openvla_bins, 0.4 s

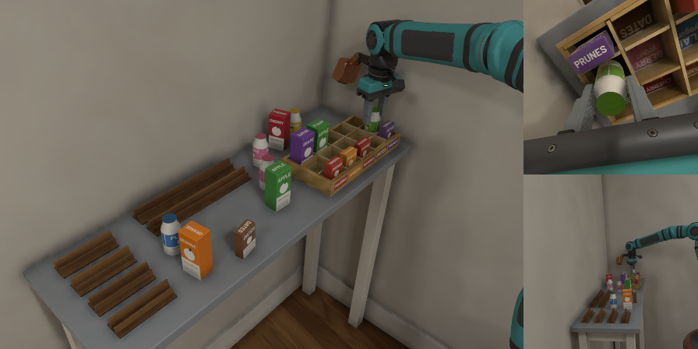R 309 -157 1267, -1 82 58, -85 30 -44, 39. Camera 685, 0 -81 -58

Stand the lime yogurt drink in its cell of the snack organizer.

128 132 130 128 128 128 84
